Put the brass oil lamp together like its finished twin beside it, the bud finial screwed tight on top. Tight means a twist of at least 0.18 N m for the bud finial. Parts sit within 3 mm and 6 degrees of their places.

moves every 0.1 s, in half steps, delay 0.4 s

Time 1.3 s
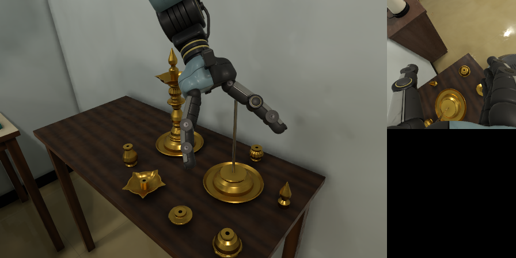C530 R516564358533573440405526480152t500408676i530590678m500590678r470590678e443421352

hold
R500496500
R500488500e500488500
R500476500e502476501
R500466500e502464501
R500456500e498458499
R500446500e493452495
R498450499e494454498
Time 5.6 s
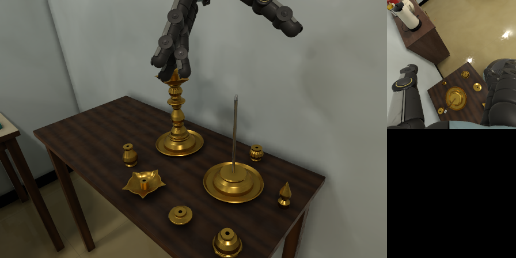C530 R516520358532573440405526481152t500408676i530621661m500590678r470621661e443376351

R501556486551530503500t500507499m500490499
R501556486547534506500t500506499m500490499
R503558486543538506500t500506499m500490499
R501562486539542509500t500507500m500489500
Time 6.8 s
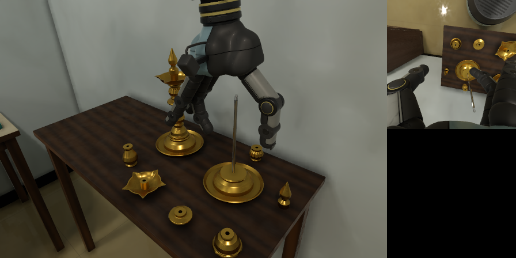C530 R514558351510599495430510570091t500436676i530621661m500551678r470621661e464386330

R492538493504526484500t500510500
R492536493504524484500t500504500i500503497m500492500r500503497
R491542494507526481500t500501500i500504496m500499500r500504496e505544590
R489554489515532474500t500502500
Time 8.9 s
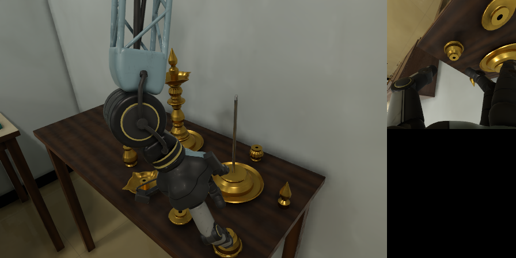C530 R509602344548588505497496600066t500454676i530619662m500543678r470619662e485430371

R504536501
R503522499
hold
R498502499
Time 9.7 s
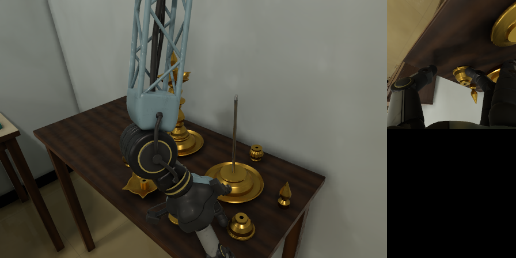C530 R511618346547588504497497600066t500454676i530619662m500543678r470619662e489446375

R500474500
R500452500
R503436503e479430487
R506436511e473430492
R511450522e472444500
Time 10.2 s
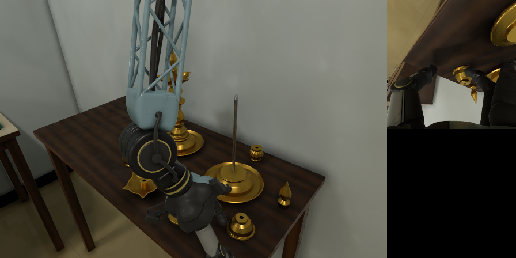C530 R511617346547588504497497600066t500454676i530619662m500543678r470619662e489445375

R518470535e473464513
R524486544e477482521
R519496538e484494519
R512498524e490498513
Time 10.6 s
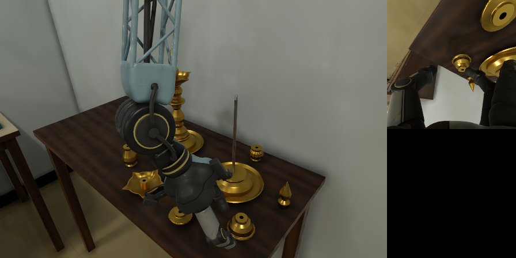C530 R512604348547588504497497600066t500454676i530619662m500543678r470619662e483429373

R506498511501500498500e497500507
Re499502502
hold
hold
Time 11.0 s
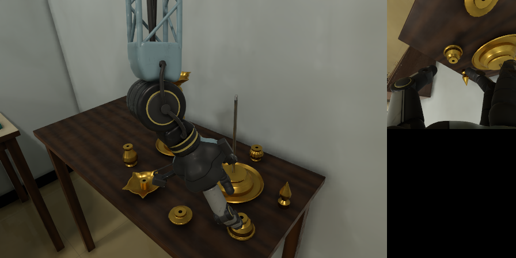C530 R516601355547588504497497600066t500454676i530619662m500543678r470619662e480427376

R501504498500494500500
R501512498500488500500
R503518497500478500500
R503522497500470500500
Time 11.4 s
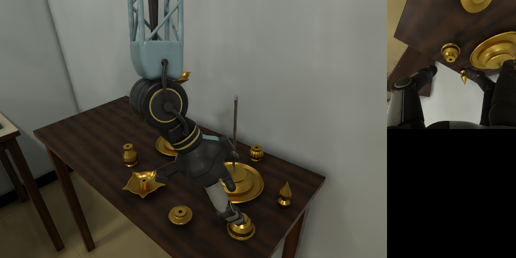C530 R517601357548588504497497600066t500454676i530619662m500543678r470619662e479427377

R506522496500466500500
R506520496500464500500
R504520495502464501500
R503522497502464501500
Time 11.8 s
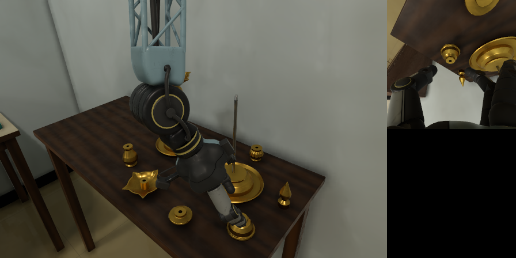C530 R517604356547588510485497599066t500454676i530619662m500543678r470619662e483430374

R507520498500468500500e526520463
R504518500500472500500e521518468
R503516499502478501500
R503516499502486501500
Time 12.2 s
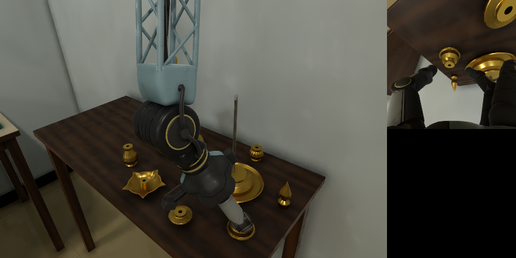C530 R518608356542588522459497591066t500454676i530619662m500543678r470619662e489435367

R504520501500492500500
R505526504
R505522504
R504514501
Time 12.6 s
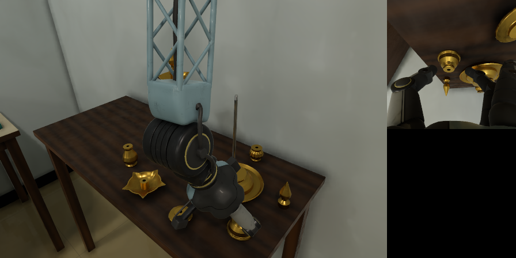C530 R519612356537588530442496582066t500454676i530619662m500543678r470619662e493439361

R500508500
hold
hold
hold
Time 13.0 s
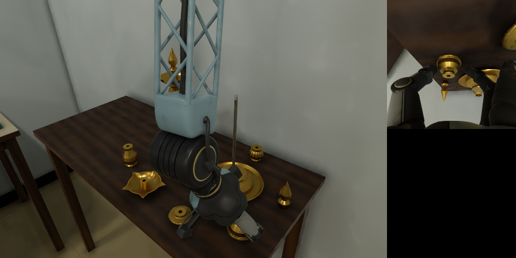C530 R520617357537588531441497580066t500454676i530619662m500543678r470619662e494443362

hold
R504502500
R506504500
R504506500
R503508499500502500500
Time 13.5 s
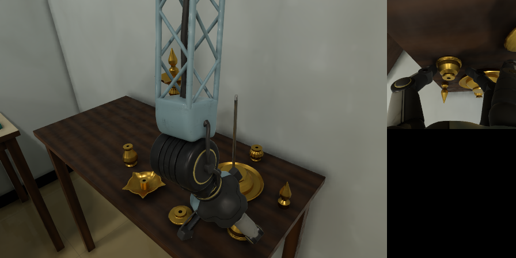C530 R520618357537588531441497580066t500454676i530619662m500543678r470619662e494444362

R500510500
R500510500
R500500500
hold
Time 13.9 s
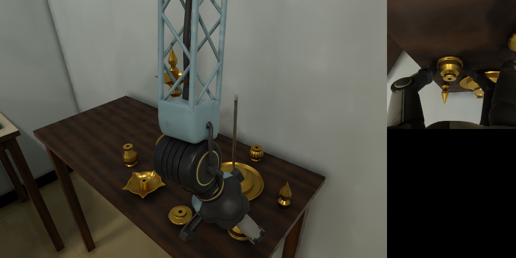C530 R521619357537588531441497581066t500454676i530619662m500543678r470619662e495445362

hold
hold
hold
hold
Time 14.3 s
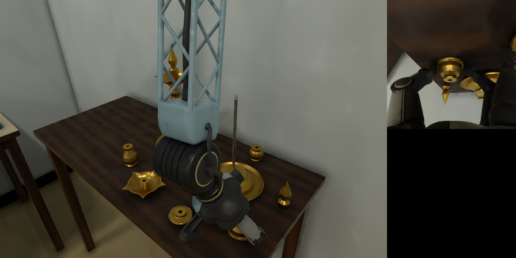C530 R521619357537588530441497581066t500454676i530619662m500543678r470619662e494446363

R500498500t500503500m500498500
Rt500505500m500495500
Rt500505500
Rt500505500m500495500
Rt500501500m500495500
Rm500495500
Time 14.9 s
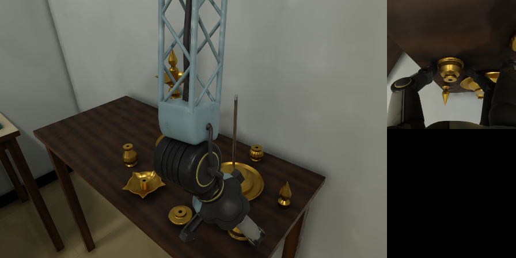C530 R521619357537588530441497581064t500455676i530619662m500542678r470619662e495445362

Rm500495500
Rm500495500
Rm500500501
Rt500511498i500504497m500486497r500504497
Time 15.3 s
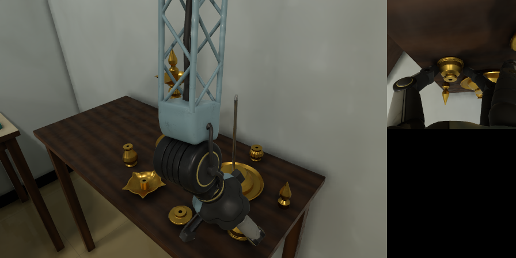C530 R521619356537588530441497581055t500458676i530619662m500537678r470619662e495445362

Rt500521495i500501500m500471490r500501500
Rt500529491i500496503m500460483r500496503
Ri500492507r500492507
Rt500529491i500491506m500460483r500491506
R498498499t500528492i500494504r500494504
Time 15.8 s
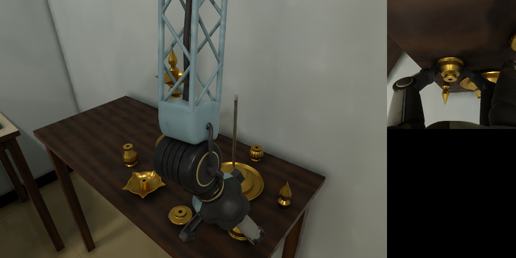C530 R521619357537588530441497581050t500459676i530620661m500533678r470620661e495445362

R497494501i500494504r500494504
R499486502i500492505r500492505
R498474499
R496462499
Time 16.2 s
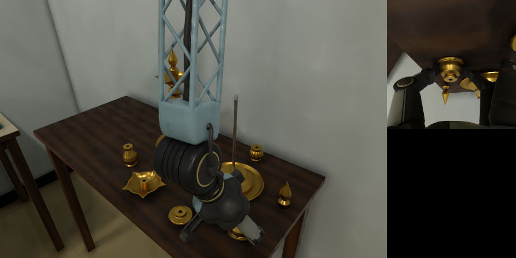C530 R521619356537588530441497581047t500461675i530611668m500532678r470611668e495445362

R489440500i500496502r500496502
R486422503
R481408505500502500500
R480402507500504500500i500497501r500497501
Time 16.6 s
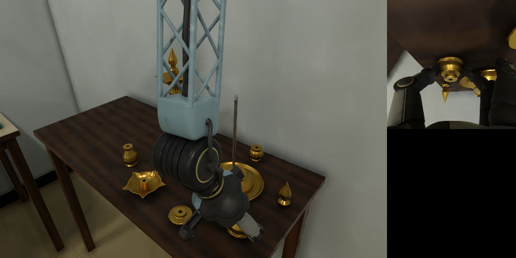C530 R521615356537588530441497581047t500461675i530603673m500532678r470603673e493441362

R480400512500506500500
R481400516500506500500i500497501r500497501
R483400521500506500500i500496501r500496501
R484402524500506500500
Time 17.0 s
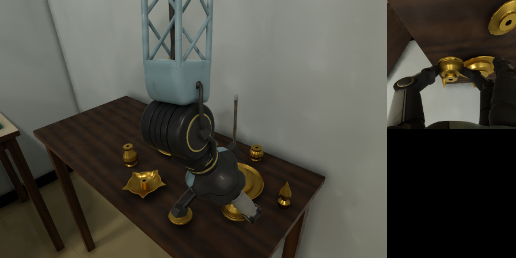C530 R517598357537588530442497582047t500461675i530601674m500532678r470601674e485422361

R488402530500506500500
R490404537
R497408546500504500500
R503414553500506500500
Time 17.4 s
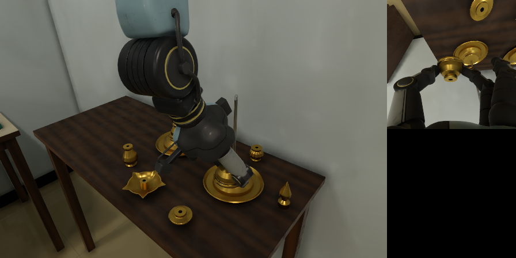C530 R514580360539588528446497584047t500461675i530597675m500532678r470597675e474405360

R511422565502506501500
R520432570502506501500
R529444574500504500500
R533458573500502500500
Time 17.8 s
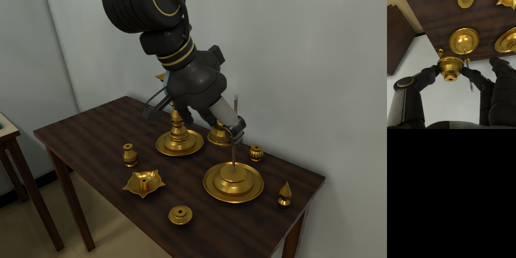C530 R512559368540588527449497586047t500461675i530594676m500532678r470594676e456386356

R532470560
R527478545
R519486529
R512492518
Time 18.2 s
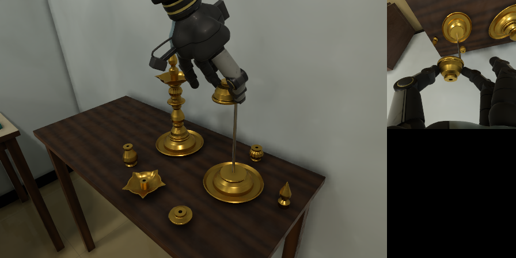C530 R517543385541588525453497588047t500461675i530594676m500532678r470594676e443377354

R505496509
hold
hold
hold
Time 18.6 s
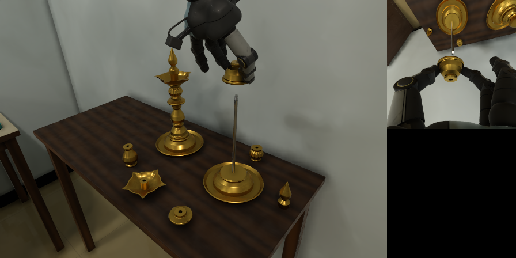C530 R522540393541588525453497588047t500461675i530594676m500532678r470594676e443377354

R498502499
R496506499
R494508498500502500500
R494508498
R494508500
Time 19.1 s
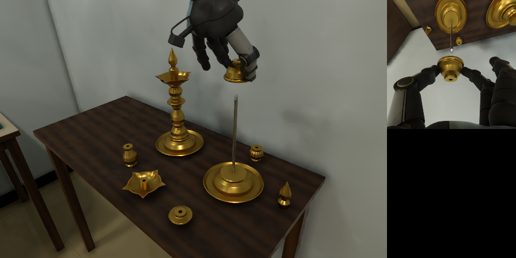C530 R522540395541588525453497588047t500461675i530594676m500532678r470594676e443377354

R496510499
R496510499
R496508500
R496506500
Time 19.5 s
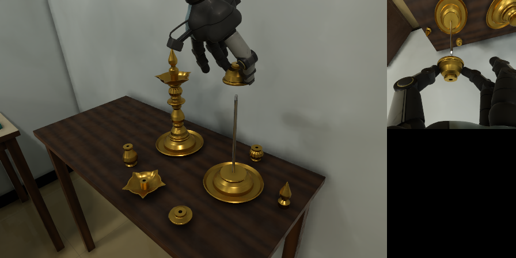C530 R521542394541588525453497588047t500461675i530594676m500532678r470594676e443378357

R498508499
R499510497
R498508499
R498508499
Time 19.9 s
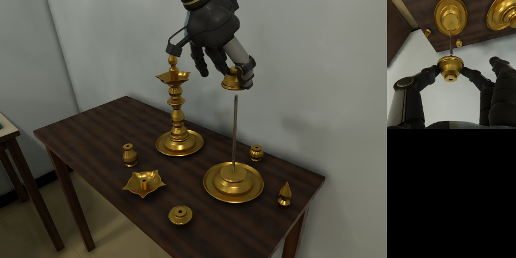C530 R521544394541588525453496588047t500461675i530594676m500532678r470594676e444379359

R498508499
R498508499
R498508499
R498508499
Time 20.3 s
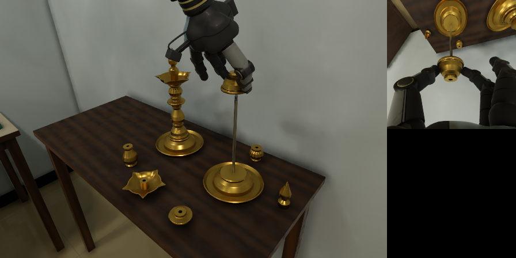C530 R520546394541588525453497588047t500461675i530594676m500532678r470594676e445381361

R498508499
R500506500
R500504500
R498502499
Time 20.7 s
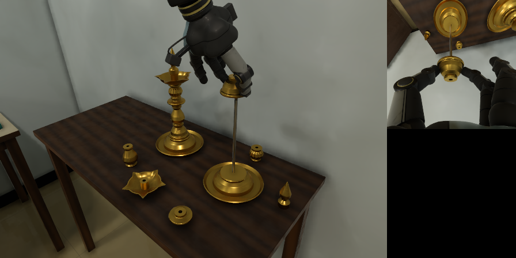C530 R520549394541588525453497588047t500461675i530594676m500532678r470594676e446383363

R498498499
hold
hold
hold
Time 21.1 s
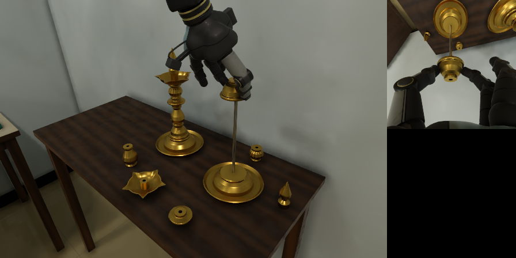C530 R520550394541588525453497588047t500461675i530594676m500532678r470594676e447384365

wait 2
R500488500
R500478500
R499466497
R499460497
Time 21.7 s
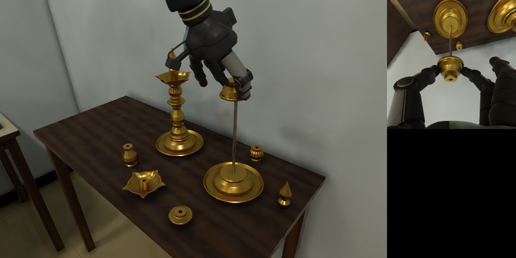C530 R520550394541588525453497588047t500461675i530594676m500532678r470594676e447383364

R500464500
R500476500
hold
R500496500
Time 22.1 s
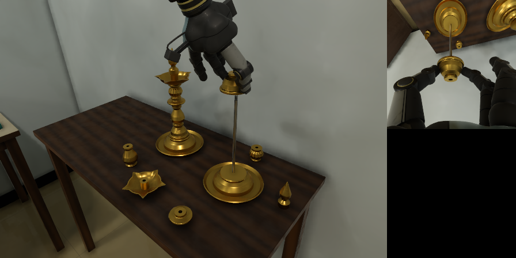C530 R520544394541588525454497589047t500461675i530594676m500532678r470594676e443379360

hold
hold
hold
R500504500
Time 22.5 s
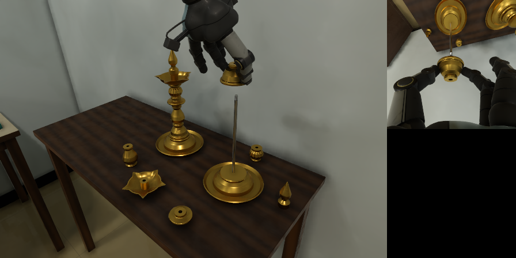C530 R520541394541588525453497588047t500461675i530594676m500532678r470594676e442378357

R500508500
R500508500
R498508499
R498508499
R498508499
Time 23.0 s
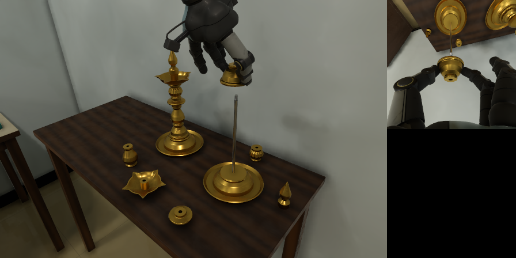C530 R520542394541588525453497588047t500461675i530594676m500532678r470594676e443378358

R500508500
R499510497
R498510499
R498510499
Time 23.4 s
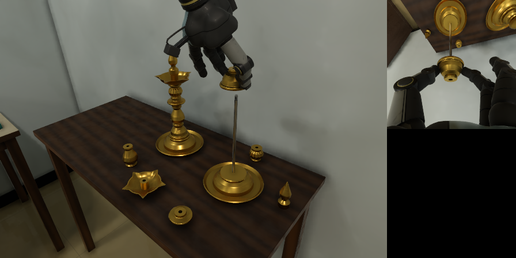C530 R520544394541588525453497588047t500461675i530594676m500532678r470594676e444379359

R500508500
R501508498
R501508498
R498508499
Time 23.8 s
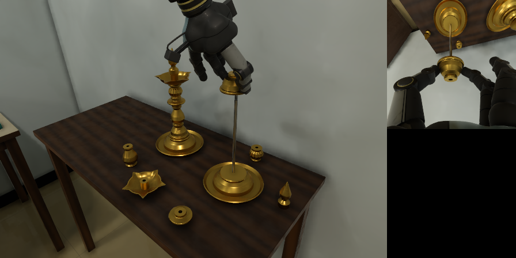C530 R520547394541588525453497588047t500461675i530594676m500532678r470594676e445381362

R498506499
R500504500
R500504500
R500504500
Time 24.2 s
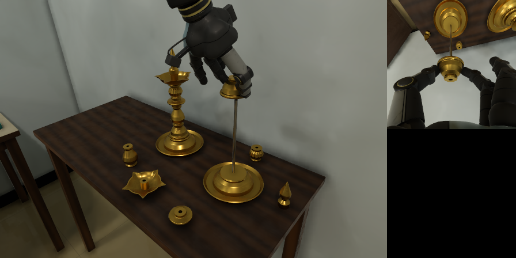C530 R520549394541588525453497588047t500461675i530594676m500532678r470594676e446383364

R500498500
R500498500
hold
R498498499
